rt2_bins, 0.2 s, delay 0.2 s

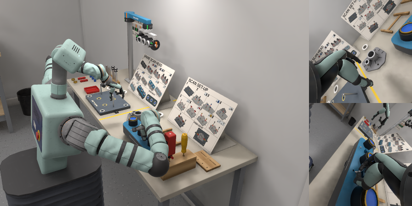R 428 -61 894, 0 0 -100, 26 97 0, 0, tips 15 29 90, 15 47 91, 6 37 58. L 442 300 969, 0 1 -100, -100 9 0, 40, tips 13 -3 105, 13 -75 105, 6 -37 62. Base. Camera -151 -1180 1746, 44 77 -46, 87 -49 1

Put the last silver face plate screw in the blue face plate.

0 128 129 126 128 128 128 253 128 128 128 128 128 128 128 128 128 128 128 128 128 128 128 129 128 128 128 128 128 128 128 128 128 128 128 128
